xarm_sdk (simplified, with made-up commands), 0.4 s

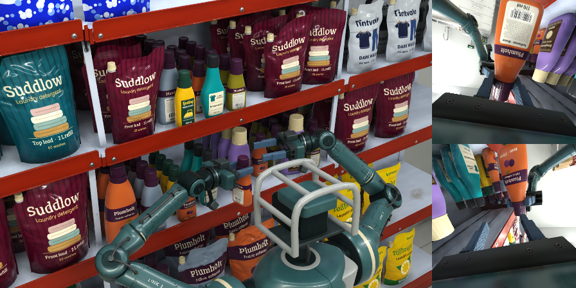R 388 -149 1259, 31 95 -6, -95 31 0, 68. L 369 -65 1238, 15 -98 -14, 99 15 0, 40. Base. Camera -830 854 2121, 73 -50 -47, -56 -83 0
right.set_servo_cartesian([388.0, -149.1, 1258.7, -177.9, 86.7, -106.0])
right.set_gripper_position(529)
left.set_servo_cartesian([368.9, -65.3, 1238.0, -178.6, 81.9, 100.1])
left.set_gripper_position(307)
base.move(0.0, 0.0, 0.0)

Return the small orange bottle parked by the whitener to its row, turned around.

right.set_servo_cartesian([359.8, -122.3, 1272.1, -178.9, 86.9, -90.6])
left.set_servo_cartesian([357.6, -62.8, 1242.4, -177.9, 82.2, 92.8])
left.set_gripper_position(231)
